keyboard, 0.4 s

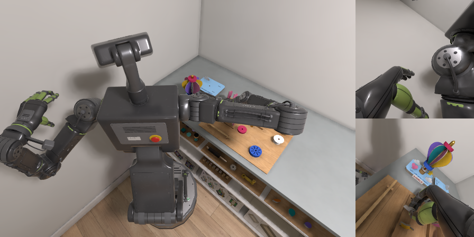R 231 837 674, 0 100 2, -72 -1 69, 3, tips 15 37 124, 23 55 125, 6 54 125, -10 40 66, -21 39 59. L -503 506 451, -14 71 69, -18 66 -73, 96, tips 15 12 123, 21 -106 124, 4 -106 125, -13 -107 122, -28 -104 102. Base. Camera 879, -3 79 62, 100 4 0

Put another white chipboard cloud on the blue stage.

R> r15 x3 ring 0 1 -1 little 0 0 -2
